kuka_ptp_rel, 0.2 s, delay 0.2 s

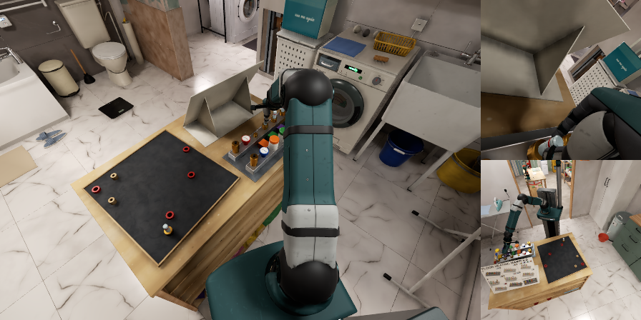R joints 19 47 84 12 0, 708 -204 109, 0 0 -100, 95 -32 0, 5, tips 15 31 125, 16 58 126, 7 44 69. Torso joints 713. Base. Head -18 52. Camera 12 149 778, 59 -19 -79, -31 -95 0

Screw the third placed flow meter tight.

GRIP(7.5)
SET_thumb({thumb_x -8.9, thumb_y 3.3, thumb_z 0.5})
SET_index({index_x 8.3, index_y -3.1, index_z 0.4})
